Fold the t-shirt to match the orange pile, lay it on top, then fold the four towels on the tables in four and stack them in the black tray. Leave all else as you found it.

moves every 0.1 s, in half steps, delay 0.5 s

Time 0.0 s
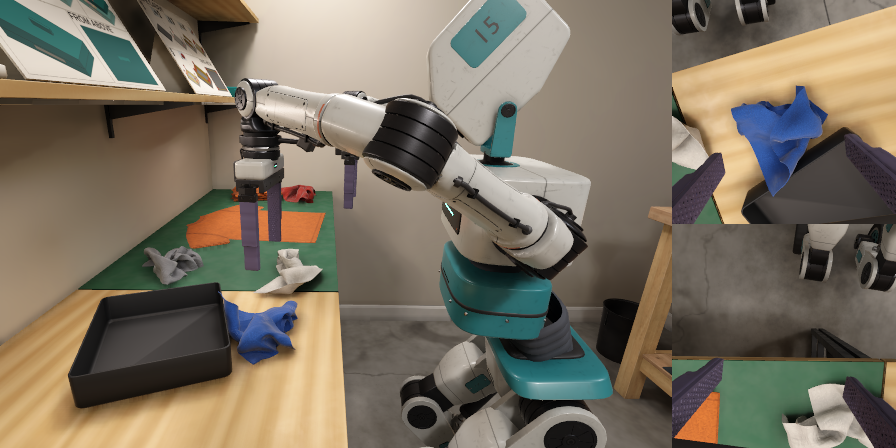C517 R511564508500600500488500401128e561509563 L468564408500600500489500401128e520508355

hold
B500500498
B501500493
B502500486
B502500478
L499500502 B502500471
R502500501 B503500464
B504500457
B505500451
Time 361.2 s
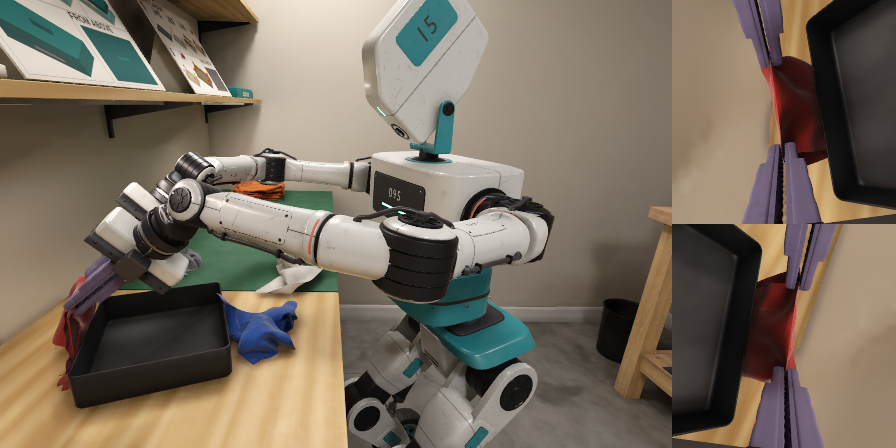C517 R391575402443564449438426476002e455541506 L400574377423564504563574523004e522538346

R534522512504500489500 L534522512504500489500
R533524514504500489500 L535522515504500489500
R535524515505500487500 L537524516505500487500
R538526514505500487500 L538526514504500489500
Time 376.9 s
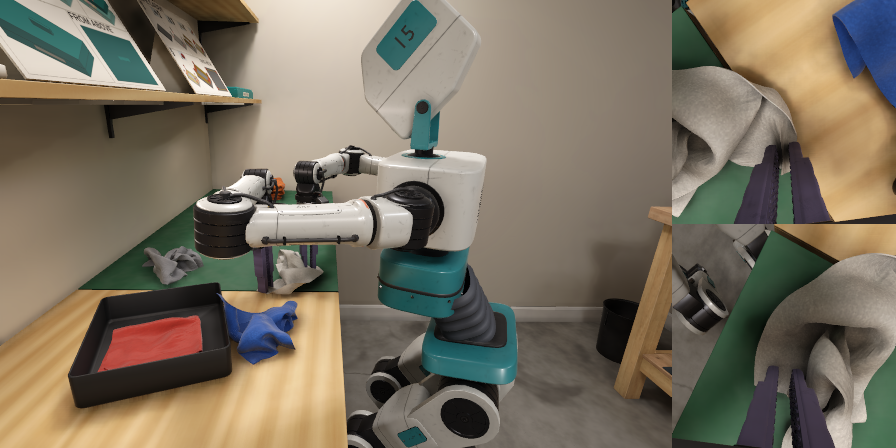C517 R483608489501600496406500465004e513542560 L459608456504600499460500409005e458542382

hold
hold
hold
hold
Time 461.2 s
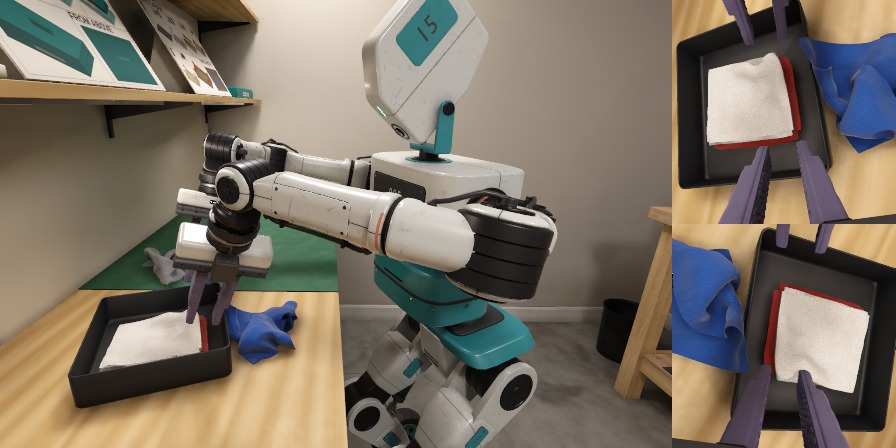C517 R432583417482595473410474466028e455535508 L446583383463589525590527534028e538531334

R521496503508500491500 L533482486508502493500
R517500503507500492500 L529484489508500493500
R515500502506500494500 L524488490507500495500
R511500501 L515492494
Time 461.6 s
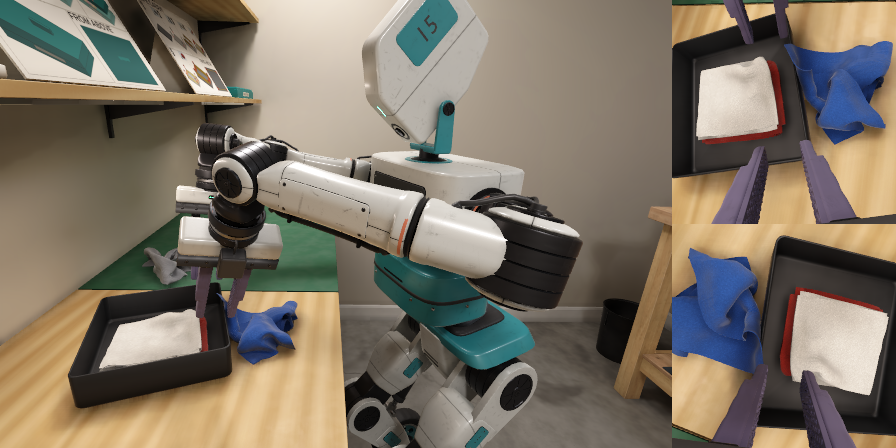C517 R437581417491598481408485465035e456532502 L453577380469589534592518535035e543531331

hold
hold
hold
R500518500502500501500
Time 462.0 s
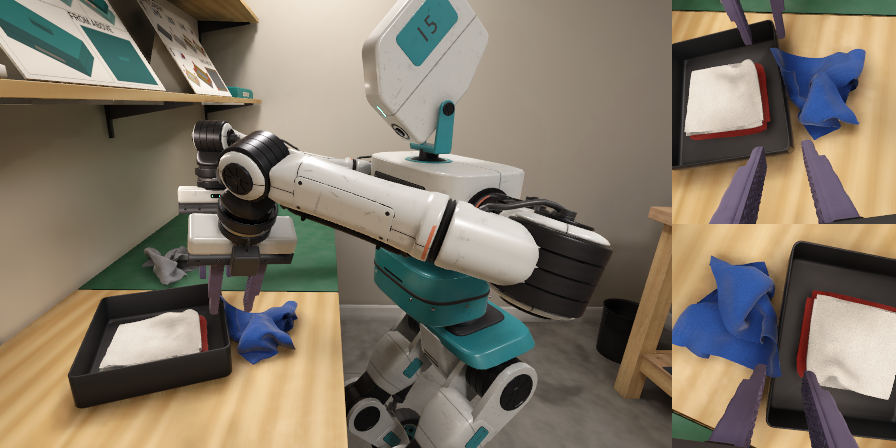C517 R441580418498599487407493464038e457531498 L460573377474588540593512535038e548531329

R500536500503502504500
R501542498502502505500
R501536498502500505500
R503530499503500504500
R504524500503500504496
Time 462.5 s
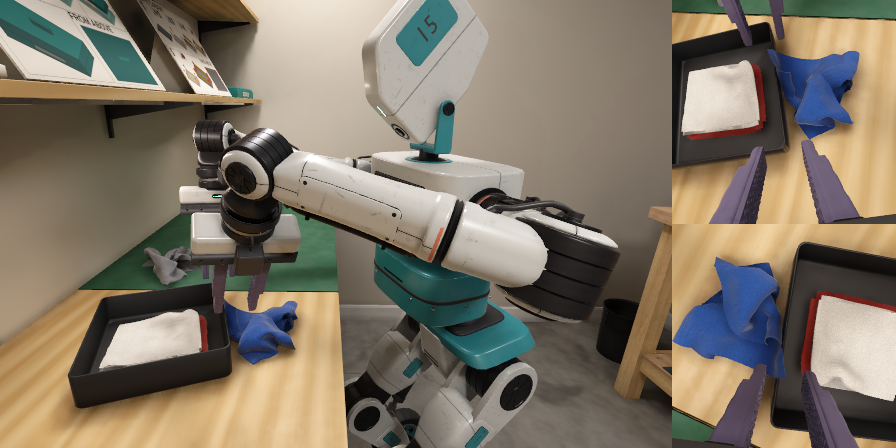C517 R443580418499599489407495464038e457531498 L462572376475587542593510535038e549532328

R503518499503500504500
R503512499501502503489
R508506502e500494504
R511504504499500502494
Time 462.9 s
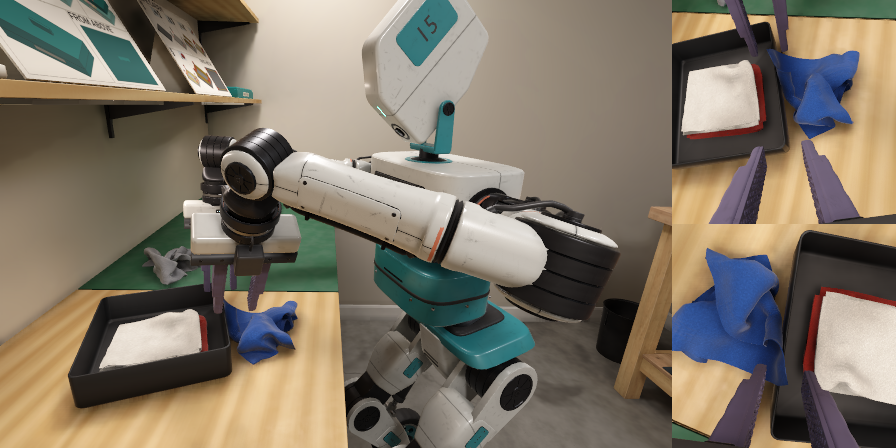C517 R443588418496599490407492465038e456534498 L462572376475587542593510535038e549532328

R511502504
R513502505500500500496
R513502505
R515500506501500498497
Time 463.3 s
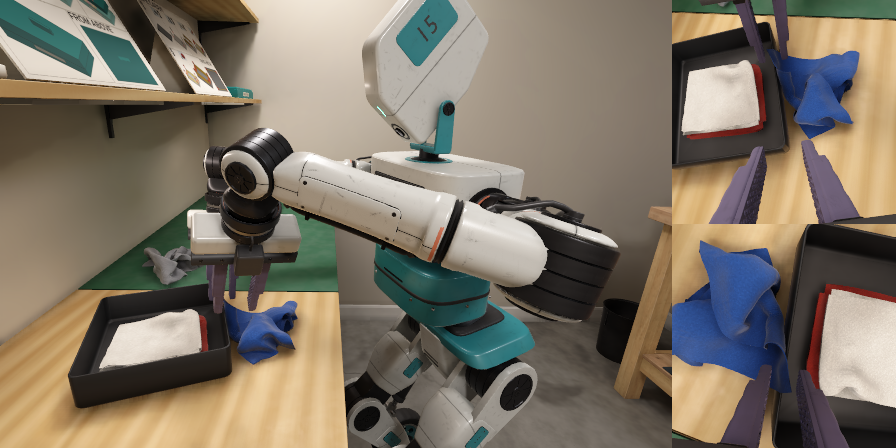C517 R443592418493599492407491465027e456535497 L462572376475587542593510535038e549532328

R511500504
R510502503
R505504503
R502508501500500500497
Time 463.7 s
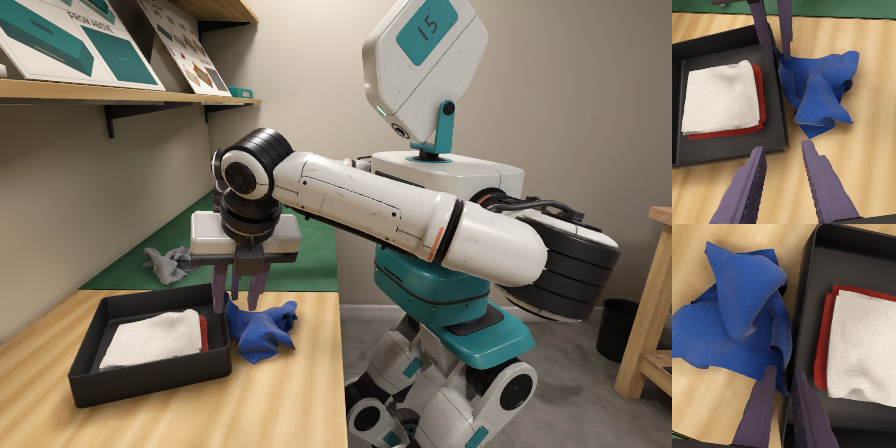C517 R446593419492599491407490465017e456535499 L462572376475587542593510535038e549531328

R500512500500500500496
R500512500
R500508500500500500503
hold
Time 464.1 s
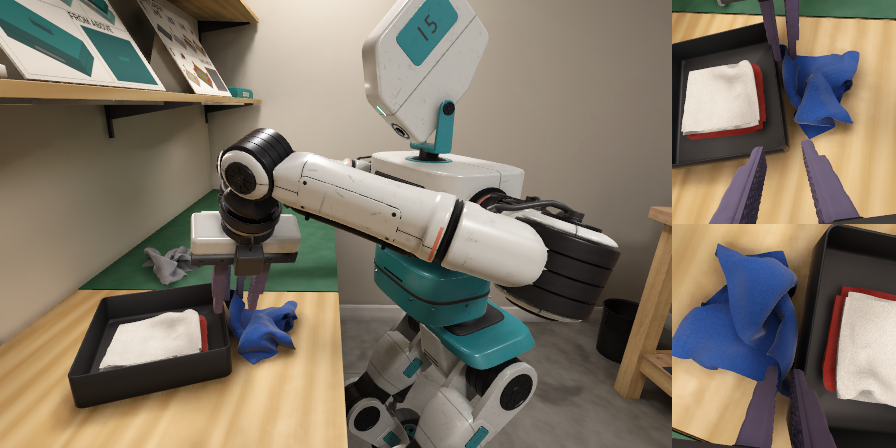C517 R449593420493599492407490465014e456535500 L462572376475587542593510535038e549531328

hold
hold
hold
hold
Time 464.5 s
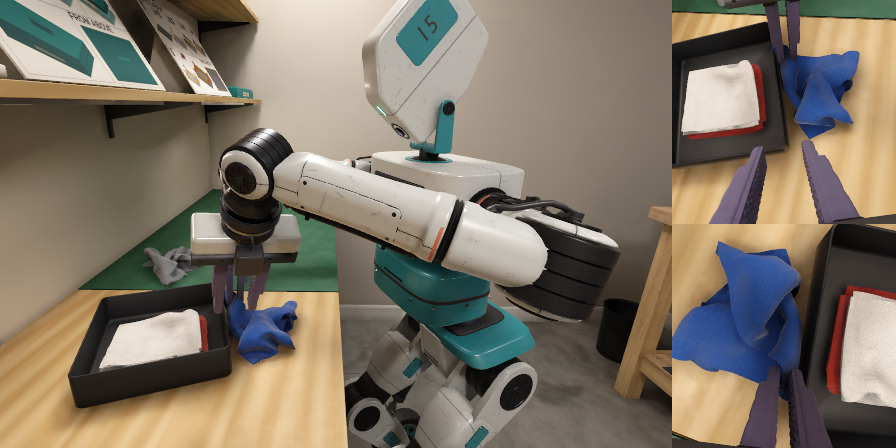C517 R449596420493599492407490465010e455536500 L462572376475587542593510535038e549531328

hold
R500502500496500511500
R500504500492500523503
R501502503491500529500
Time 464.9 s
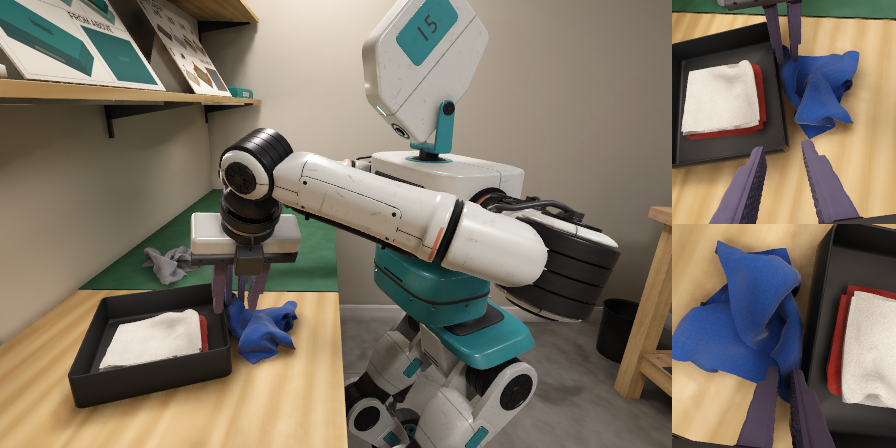C517 R449596420493599492407490465013e455536500 L462572376475587542593510535038e549531328

R500502500490500526500
R500500500489498524500
R500500500493498521492
R498500499496500511500
R497500498499500502492
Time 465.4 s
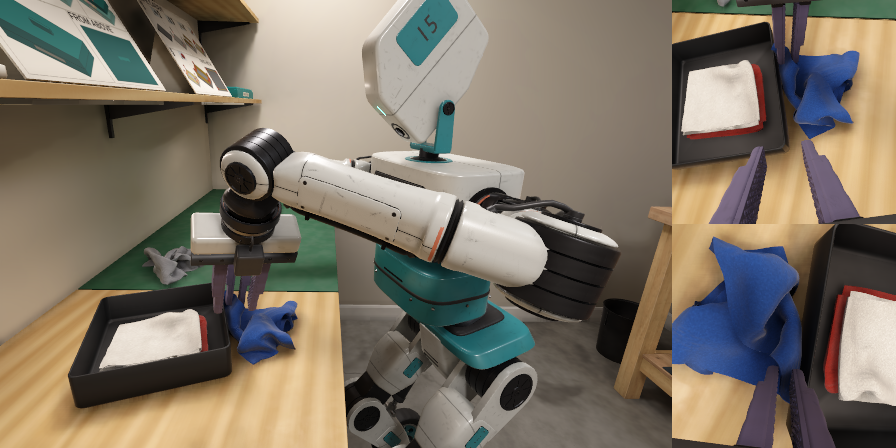C517 R449596420482598488409479466013e455535502 L462572376475587542593510535038e549531328

R494498499500500500495
R492496498
hold
hold
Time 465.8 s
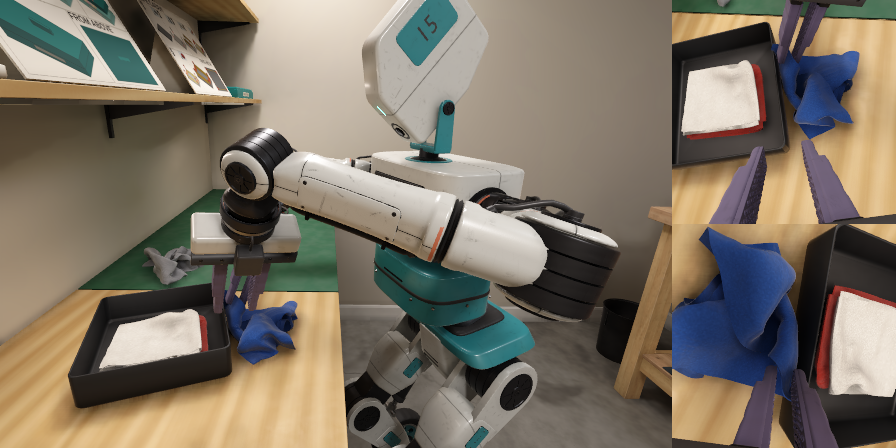C517 R449596420465592481414461467013e455534506 L462572376475587542593510535038e549531328

hold
hold
hold
R496498500501500498500
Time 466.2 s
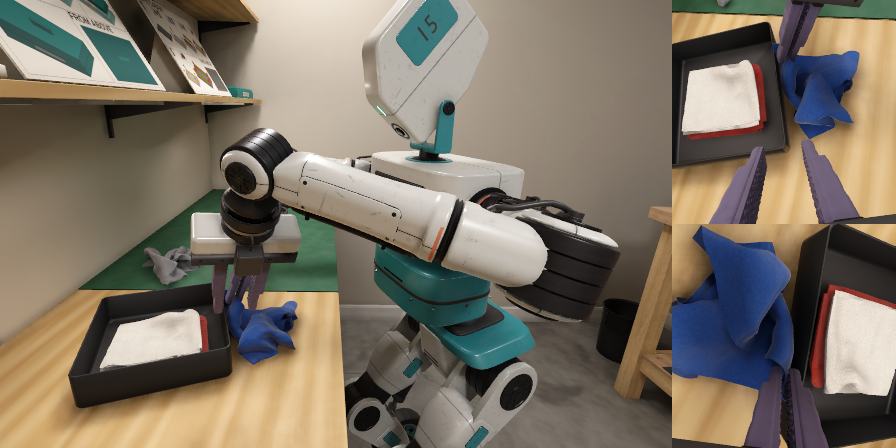C517 R447596419465592481414460467002e455534506 L462572376475587542593510535038e549531328

R493494501503500495500
R490488501504500493500
R491484500502500492500
R493478501502500492500
R495474502504502493500
R497468501504502493500
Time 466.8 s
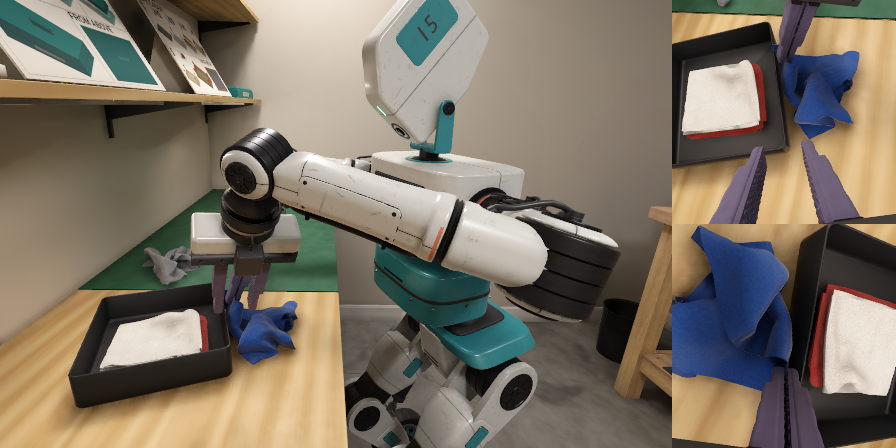C517 R447596419466592482414462467002e455534505 L462572376475587542593510535038e549531328

R501464503502500492500
R505458507501500494500
R508450511502500497500
R510448515502500497500
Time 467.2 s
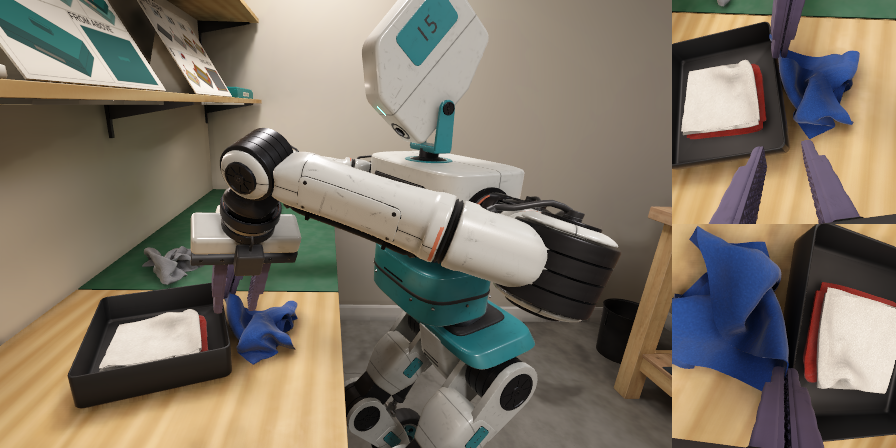C517 R445592420471594484412467466002e455533505 L462572376475587542593510535038e549531328

R513448514502500497500
R515452515502500497500
R513460514
R507478508501500498500
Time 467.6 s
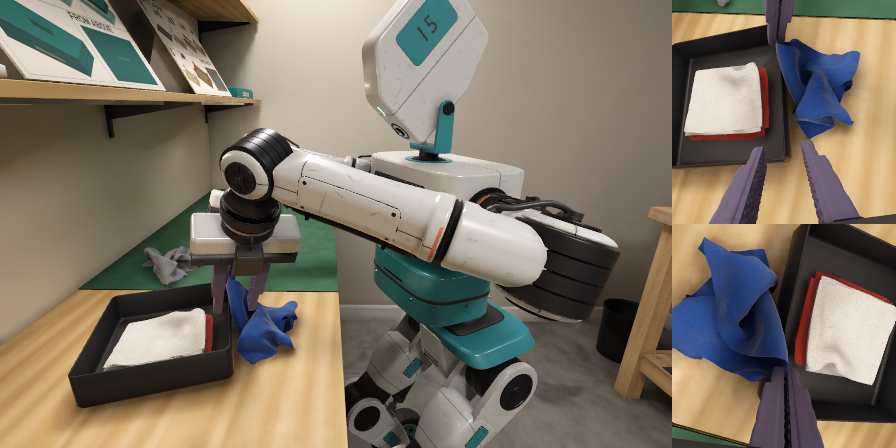C517 R445585420476596485410472466002e456529505 L462572376475587542593510535038e549531328

hold
hold
hold
hold
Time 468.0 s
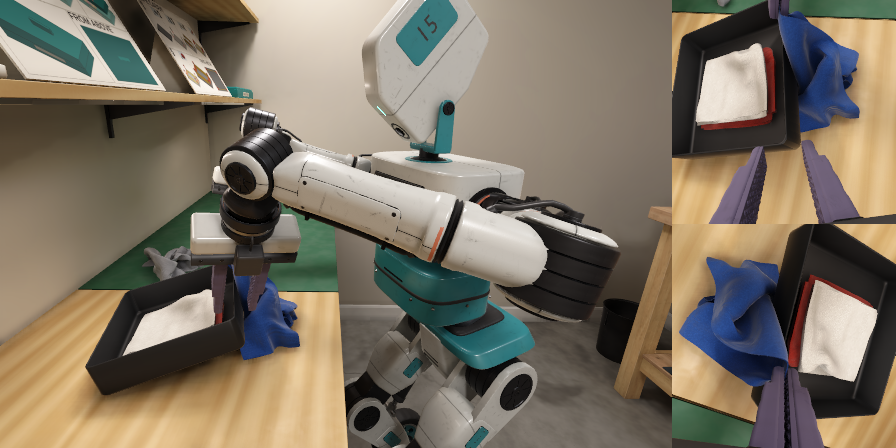C517 R448572424478597486409475466002e457524506 L462572376475587542593510535038e549531328

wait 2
R495500497
R491502492
R489504491
R487506490
R485508489
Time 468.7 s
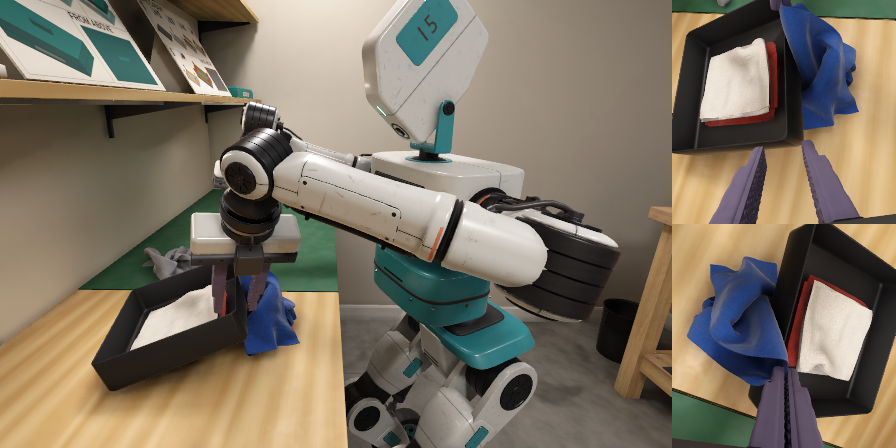C517 R449571424479597487409475466002e458523506 L462572376475587542593510535038e549531328

R486510488
R486512488
R485512489
R487514490
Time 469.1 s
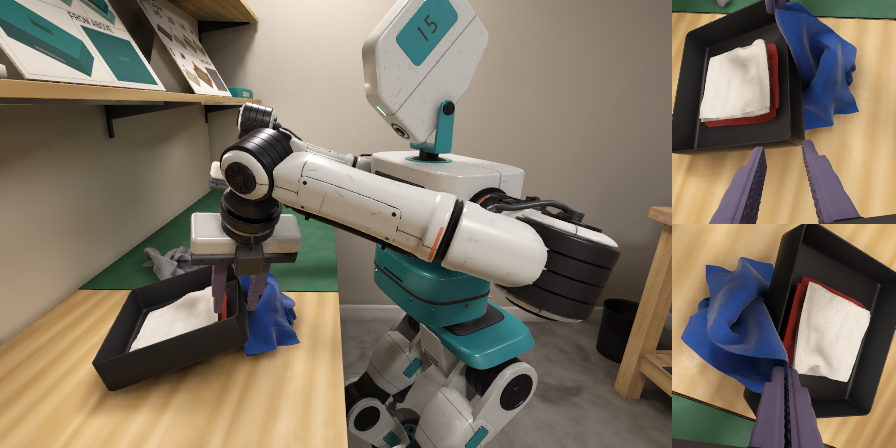C517 R447571423479597487409476466002e458523505 L462572376475587542593510535038e549531328

R488514489
R490516490
R492516493
R494520494
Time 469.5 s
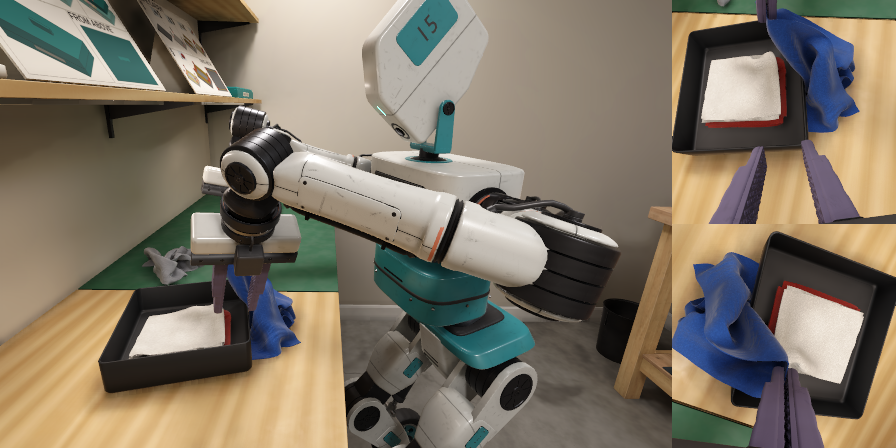C517 R444573421479597487409476466002e458525503 L462572376475587542593510535038e549531328

R495522493
R495524493
R497522494
R497522496
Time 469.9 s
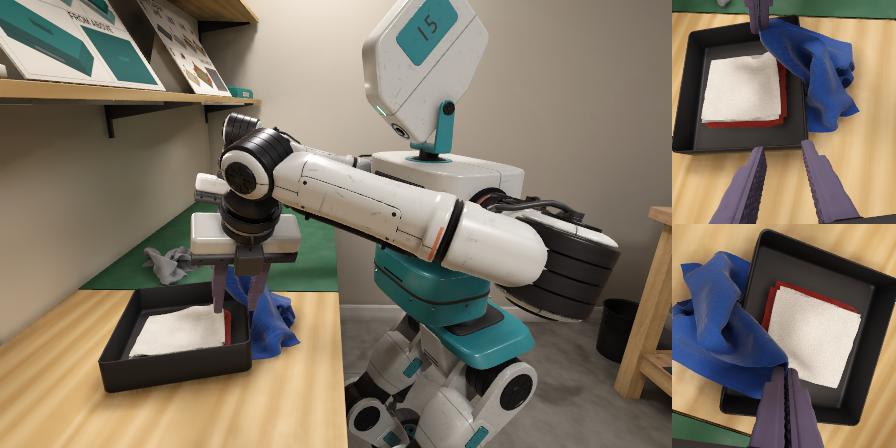C517 R441577418479597487409475466002e457526501 L462572376475587542593510535038e549531328

R497522496
R498520499
R502516501
R503514502
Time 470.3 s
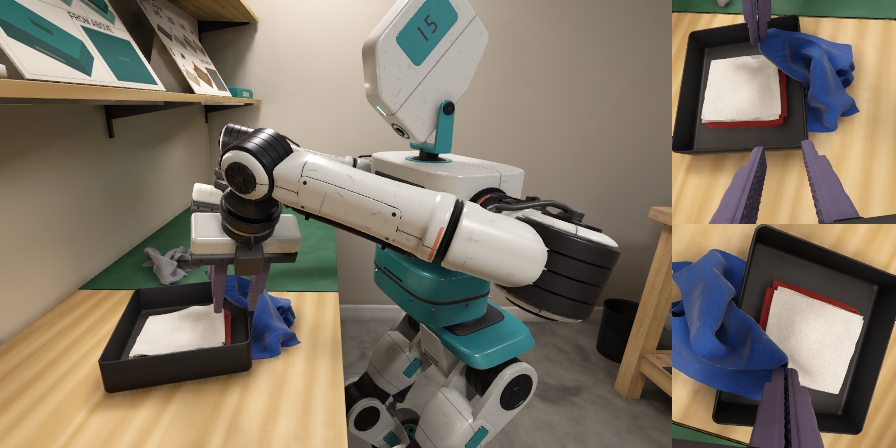C517 R440581417479597487409475466002e457529500 L462572376475587542593510535038e549531328

R504512500
R504512500
R503512502
R503510502
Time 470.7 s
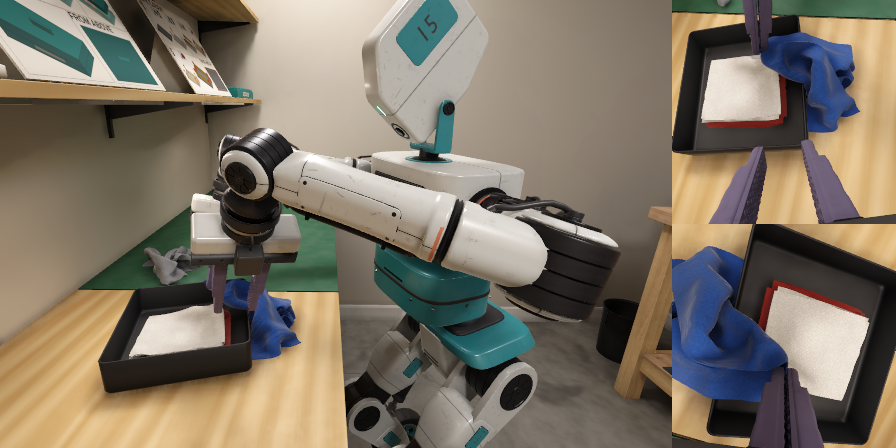C517 R440586416479597487409475466002e456531500 L462572376475587542593510535038e549531328

R505506503
R505506503
R503504502
R502502501
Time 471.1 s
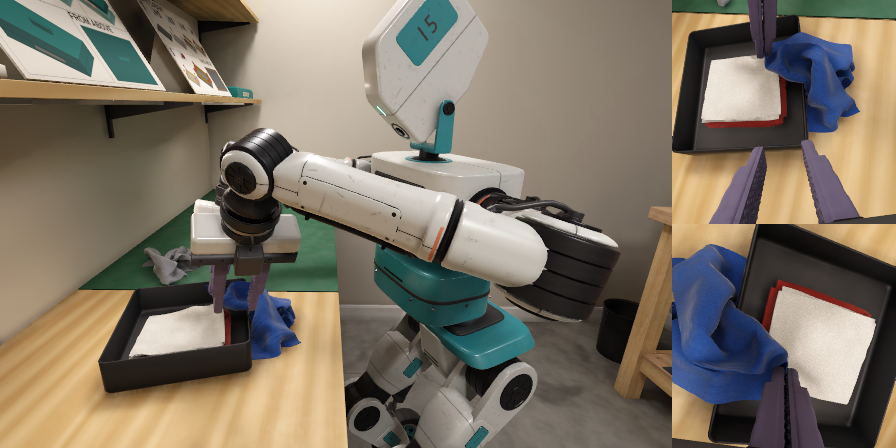C517 R440588416479597487409475466002e456532500 L462572376475587542593510535038e549531328

hold
hold
L500508512501502498500
L501518523500502496497
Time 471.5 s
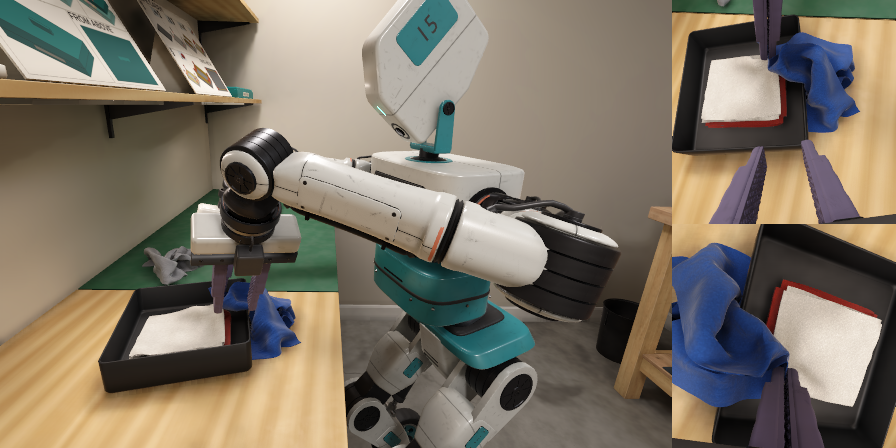C517 R441591417479597487409475466002e456533501 L462572376475587542593510535038e549531328

L503524531500504496500
L503526536502506497500e488500505
L503530536502506497496
L505532537501504494492
L503534536501506494500
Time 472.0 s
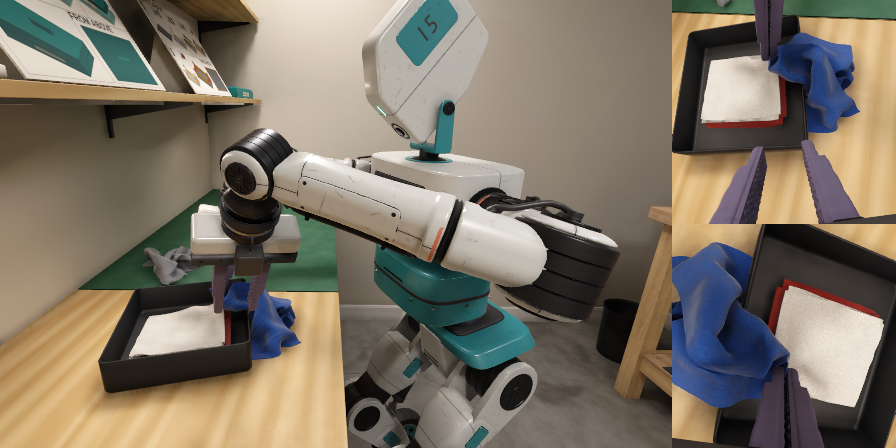C517 R442591417479597487409475466002e456533501 L462573377475587542593509535038e549532328

L501532531503506495496
L500534521503506495500
L499532513503504495500
L500532509
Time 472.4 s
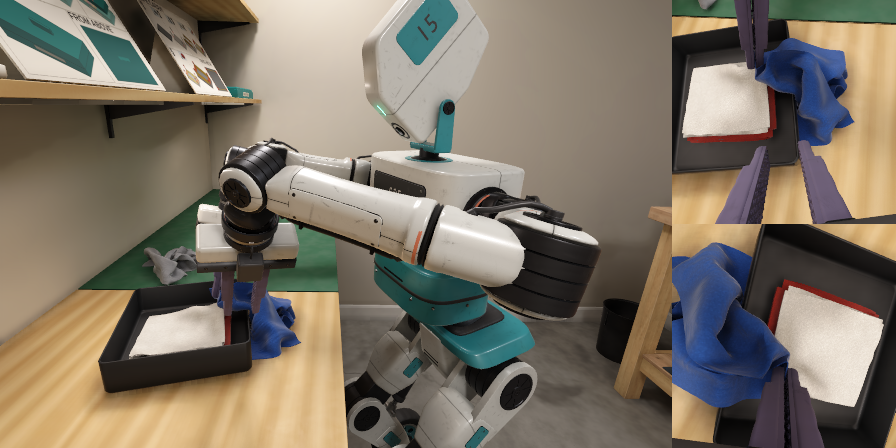C517 R442591417479597487409475466002e456533501 L462577383479588543595507532031e546532329

L502530505
L501528503
L499526502
L499524502
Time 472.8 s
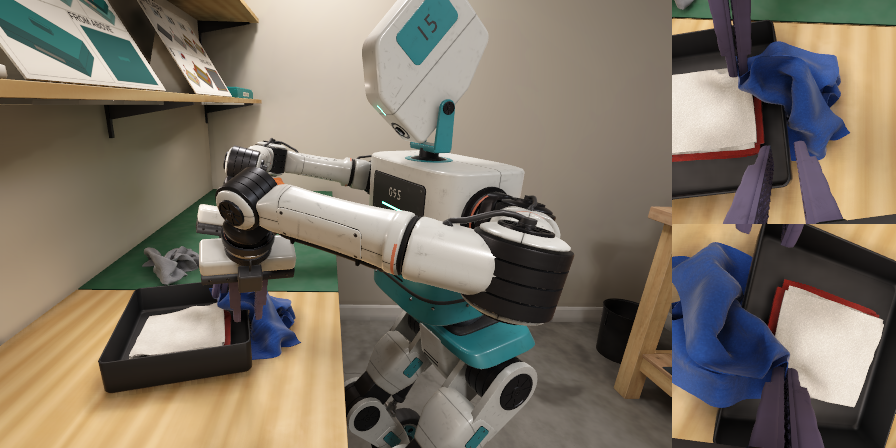C517 R442591417479597487409475466002e456533501 L463586391486588546596501527023e541535331

L500520500
L500516500
L500512500
L500508500
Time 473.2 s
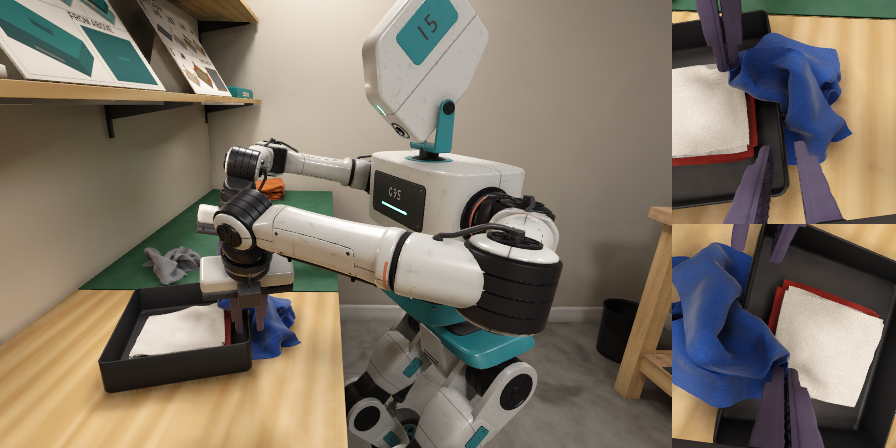C517 R442591417479597487409475466002e456533501 L463592392487588546596500527023e540538331

hold
L500500500
hold
L500498500500502500496
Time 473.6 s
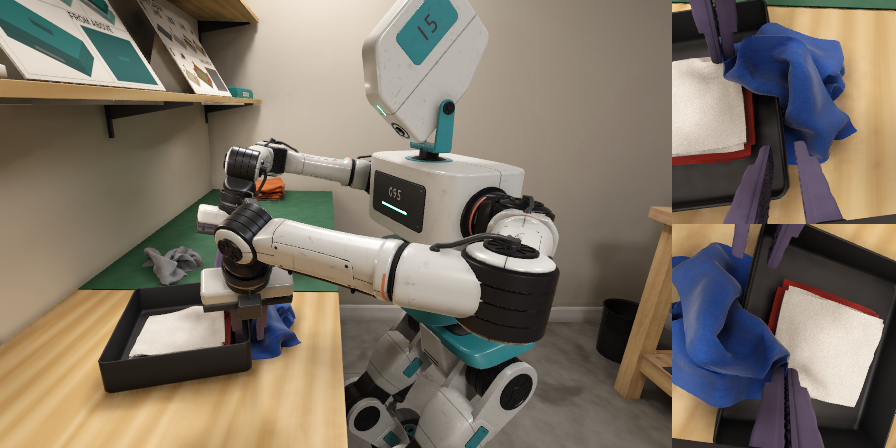C517 R442591417479597487409475466002e456533501 L463596392487588546596500527023e540540331

hold
hold
hold
L500502500500500500496
hold
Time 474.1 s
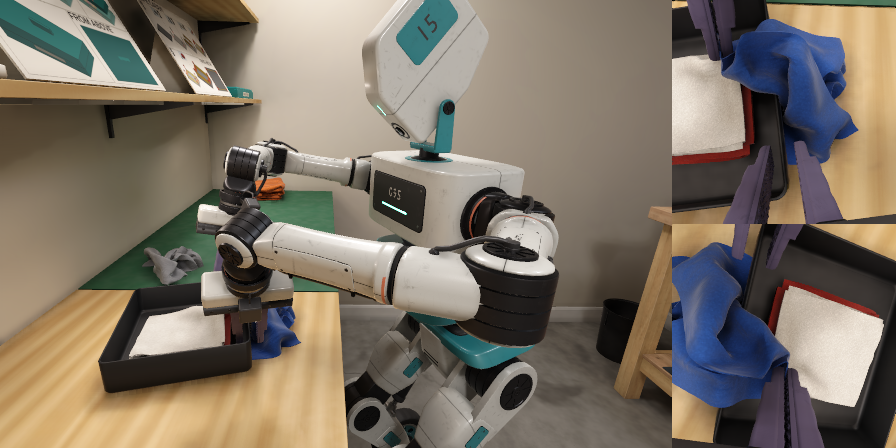C517 R442591417479597487409475466002e456533501 L463598392487588546596500527023e540540331

L500500500500500500496
hold
L500500500500500500497
hold
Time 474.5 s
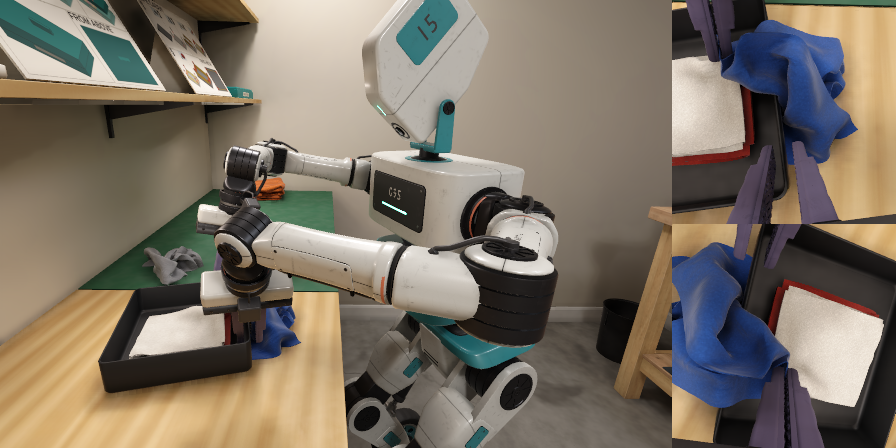C517 R442591417479597487409475466002e456533501 L463598392488588546597500526019e540540331

L500500500500500500497
hold
hold
hold
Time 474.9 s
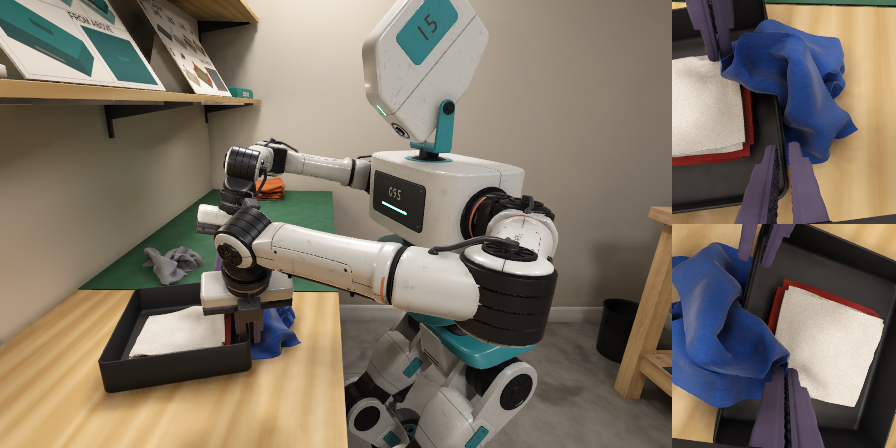C517 R442591417479597487409475466002e456533501 L463598392488588546597500526011e540540331

hold
hold
R503494502
R506488506 L500498500
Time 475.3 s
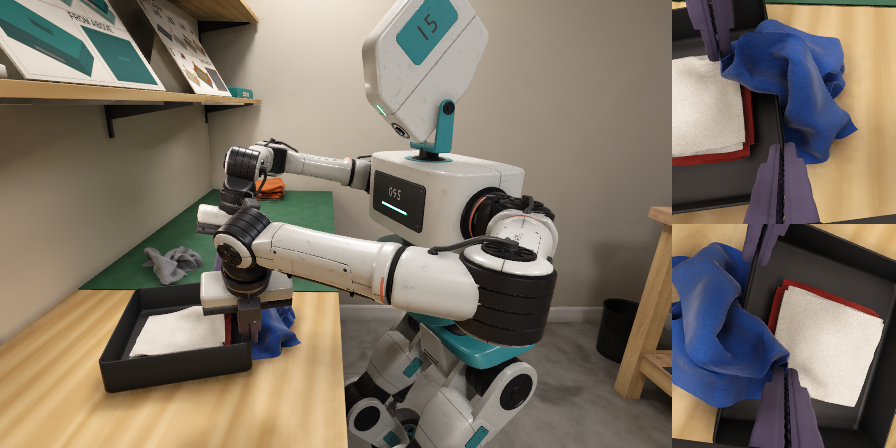C517 R442591417479597487409475466002e456533501 L463598392488588546597500526003e540540331

R508484507
R508482507499500497500 L498496499
R509482508
R510480510 L497496501
R512478511499500497500 L497496501
R511478513
R511478513500498496500 L498496499
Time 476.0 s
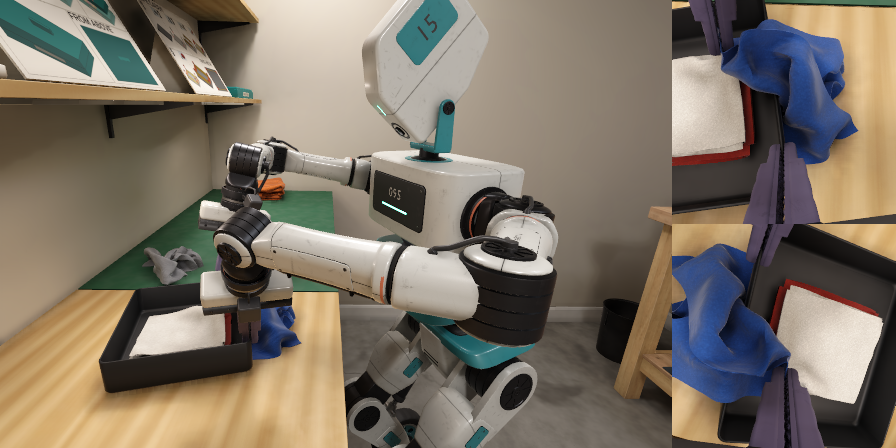C517 R443589418479597487409475466002e456532502 L463598392488588546597499526003e540540331

R515478515 L497496498499498502500
R515478518 L494496499
R516478520500500496500 L492498498502496501500
R515478522 L489498496502494501500
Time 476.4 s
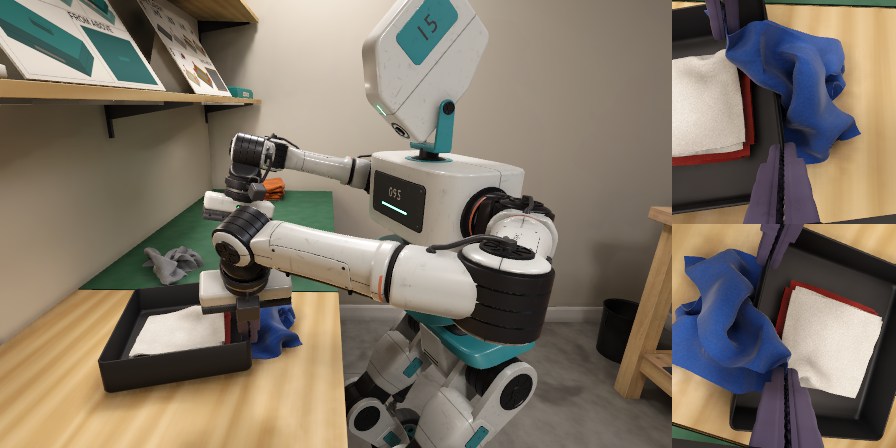C517 R445584420480597486409476466002e456530504 L463597392488588546597499526003e540540331

R517478523500500496500 L487498495
R518478526500500496500 L485498494501496503500
R518480526500500496500e505486524 L483498493501494503500
R516480525500500496500 L483498493e499494502
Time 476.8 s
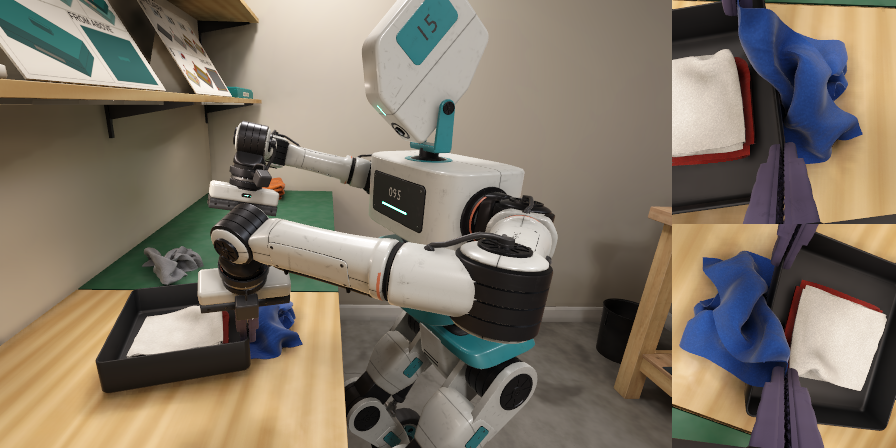C517 R448580423482597486409478465002e456528507 L462597392488588545596499526003e539540332

R515482522500500496500 L483496493501496503500
R512486520500500496500 L486496497501496503500
R509490517500500496500 L489498496501496503500
R505490512 L493500496500496504500
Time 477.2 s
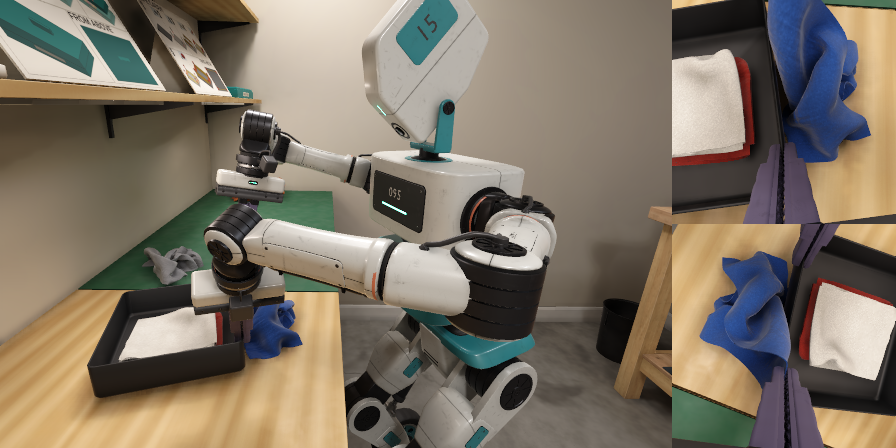C517 R452575429485598485408481465002e457527511 L459597391487588546595499530003e538540332

R502492508501500498500 L495500497
R503494506 L497500498
R503496506 L496500500
R502496505 L497500501503498504500
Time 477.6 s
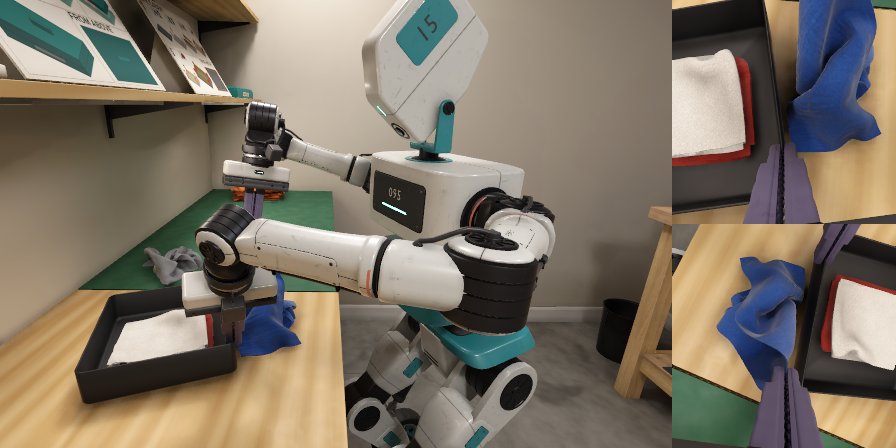C517 R455571434488598485408483465002e457524516 L456597390485588545594499533003e537539333

L498500499
R502498501 L498500499
L498500499
hold
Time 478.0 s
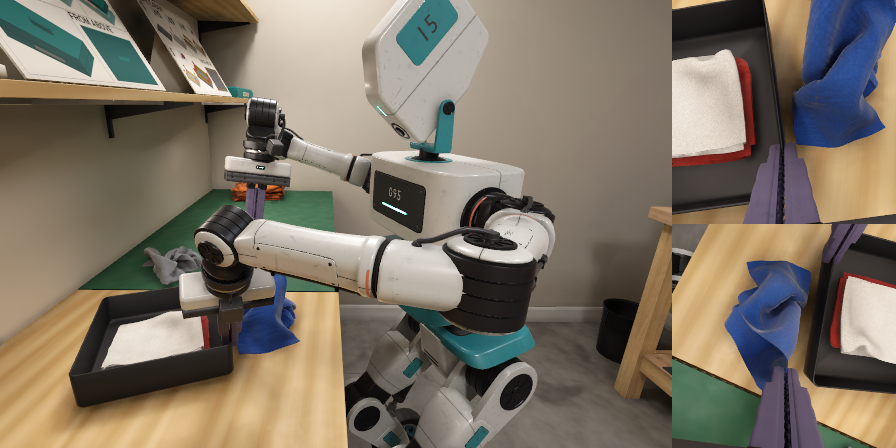C517 R455569436489598485408485465002e458524517 L455597389484588544594500535003e536539333

hold
L500500500500500500515
hold
hold
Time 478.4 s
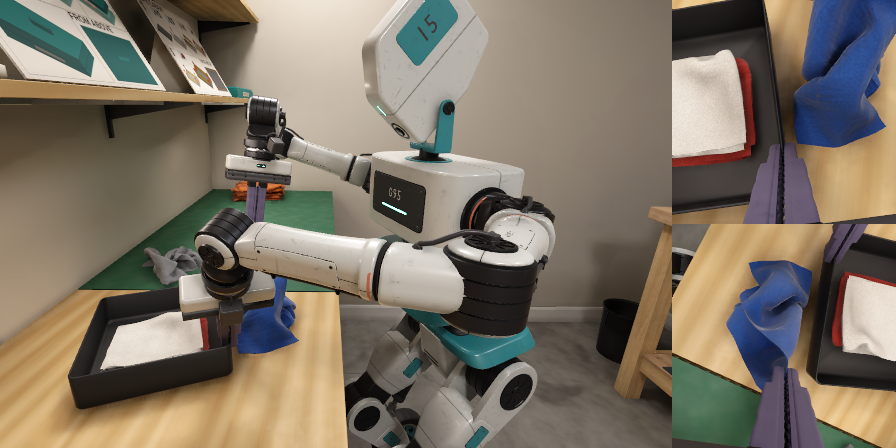C517 R456569436490598486408485465002e458524518 L454598389483588545593500536003e537539333

L500500500
hold
L499496497
L500488496
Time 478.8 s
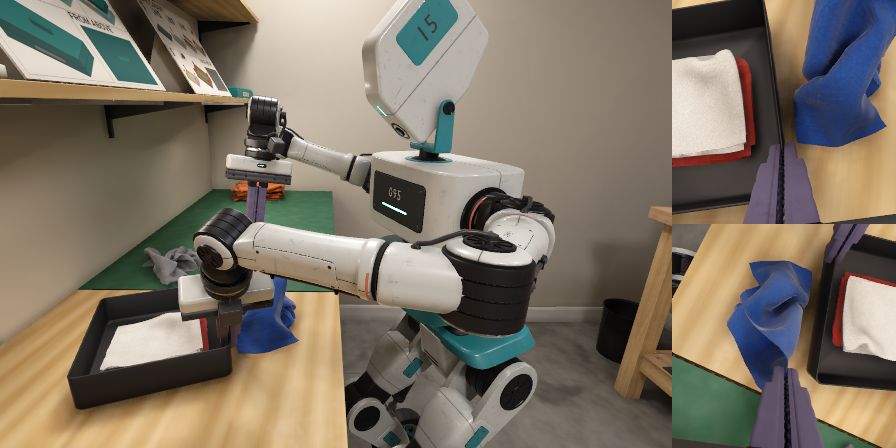C517 R456568436489598486408485465002e458524518 L454598389483588545593500536003e536539333

L498482495
L498482495
L500482496
L501482498500500500503
L500482500
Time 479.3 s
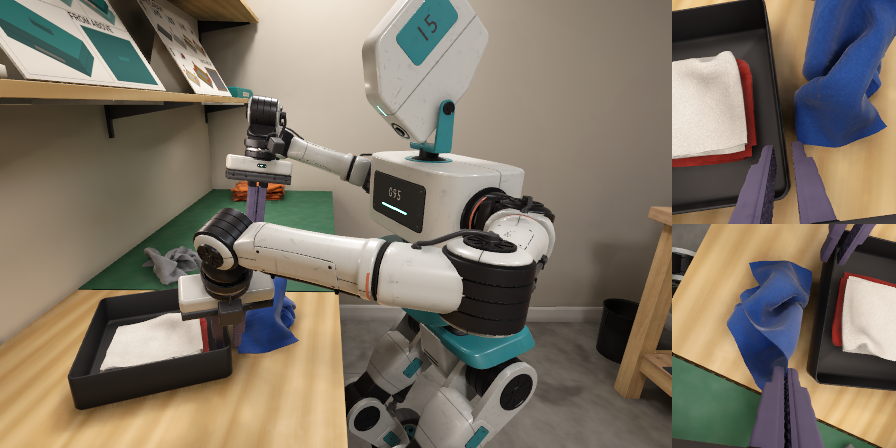C517 R456569436489598486408485465002e458524518 L454597389483588545594500535018e537539333

L500484500498500499506
L507486504493496496500
L516488509490490494508
L530488517487488495500
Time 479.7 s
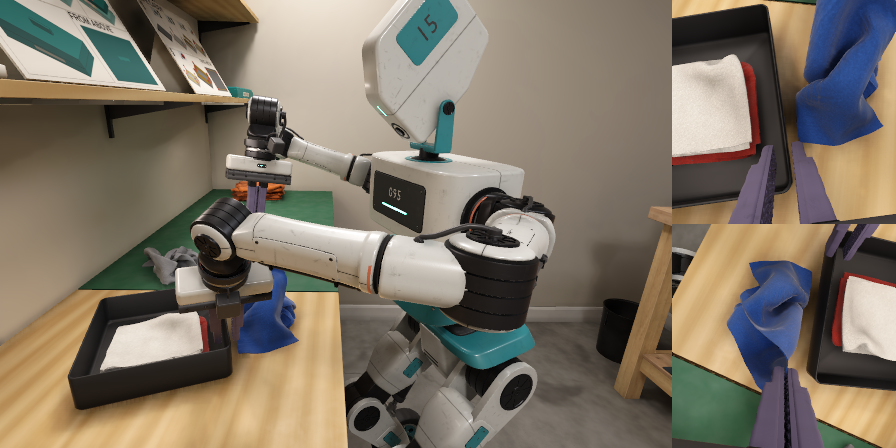C517 R456569436489598486408485465002e458524518 L454593388483588545594500535018e537538333

L538490521485488494504
L543492526484486491500
L543494529484486491500
L539500529486488492500
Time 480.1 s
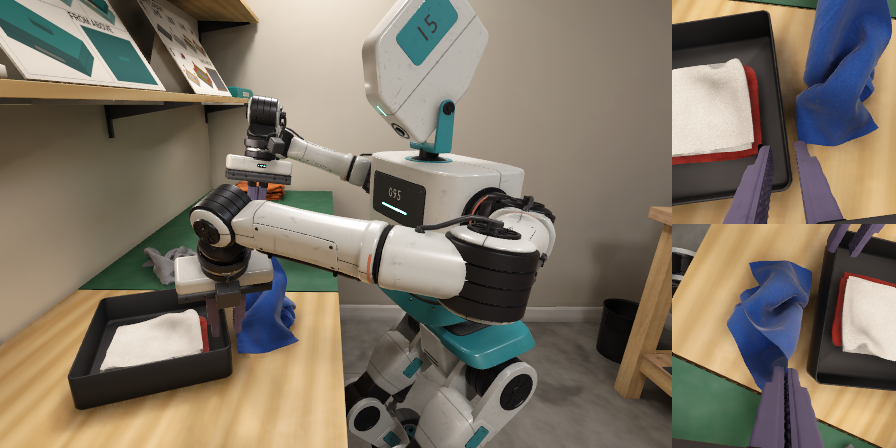C517 R456569436489598486408485465002e458524518 L455590388483589543593500537024e536536334

L534508528489488491504e493474512
L532520529491488492500
L529530530491490492500
L527536529491490492500
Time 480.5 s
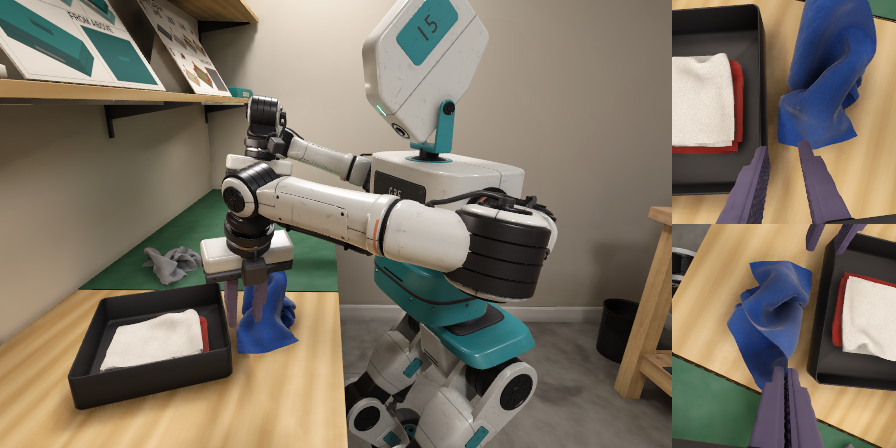C517 R456569436490598486408485465002e458524518 L461588391484593533590500544031e538530334

L522536526491490492500
L518532521491490492500
L513530514491492495503
L506524506495494497500
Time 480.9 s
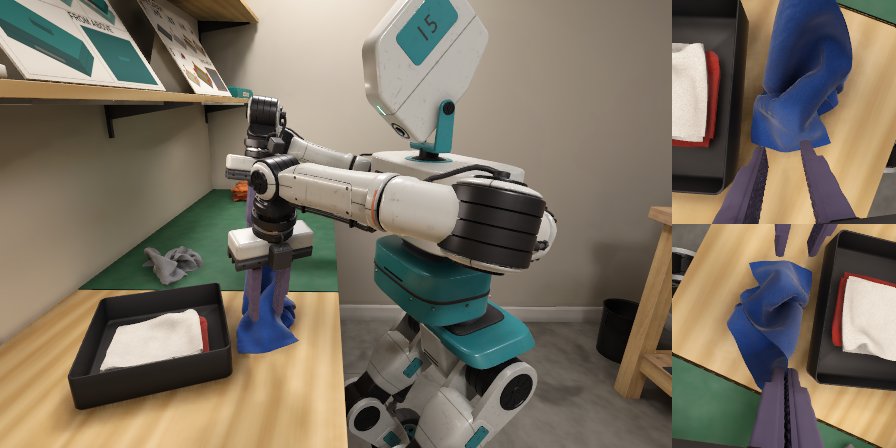C517 R456569436489598486408485465002e458524518 L469589398487597522585500553035e537524336

L502518501497496498500
L500512500
L501508503
L501506503
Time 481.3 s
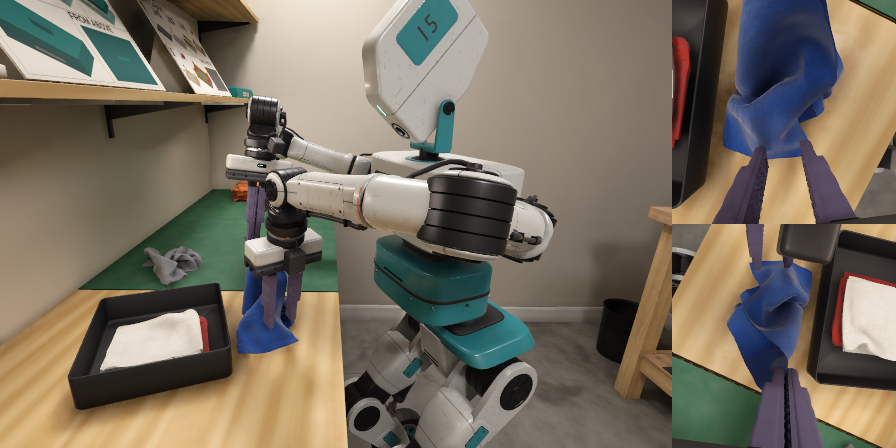C517 R456569436489598486408485465002e458524518 L475597404491599512580500560035e532523341

L500506500
hold
hold
hold
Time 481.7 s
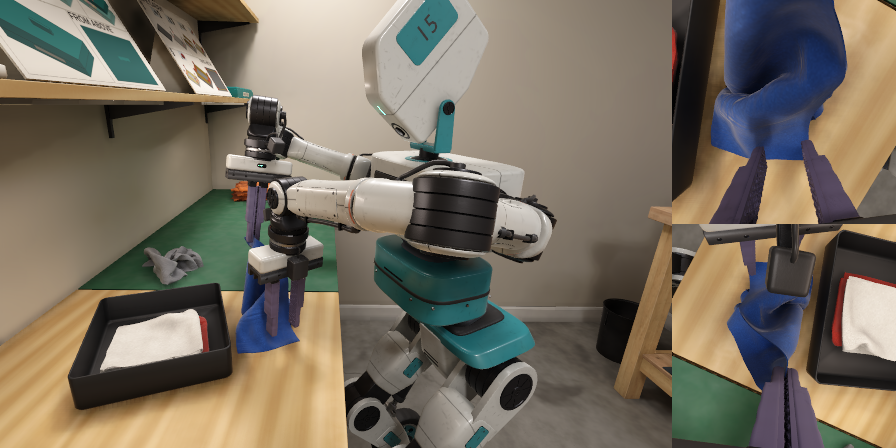C517 R456569436489598486408485465002e458524518 L476601405492599509577501563038e529524342

L500506500499506497500
L501512503499510497500
L501516503498514499500
L501518503497516498500
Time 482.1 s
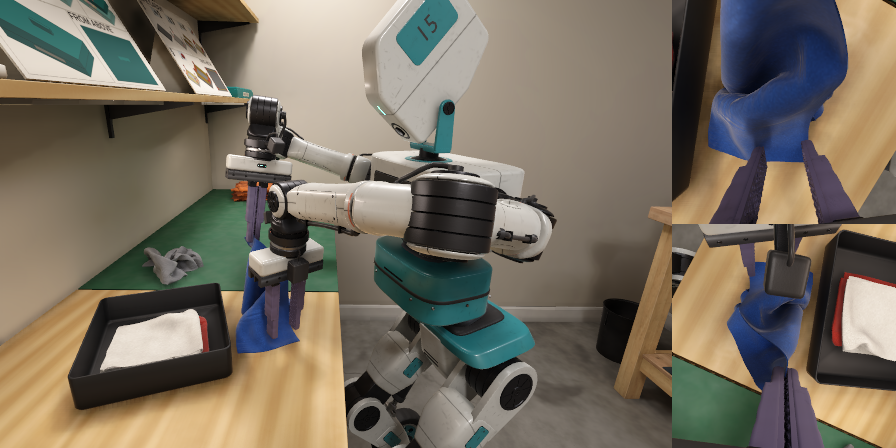C517 R456569436489598486408485465002e458524518 L476602405492599509578500563038e529525342

L501518503497514498500
L501514503498512499500
L502508501
hold
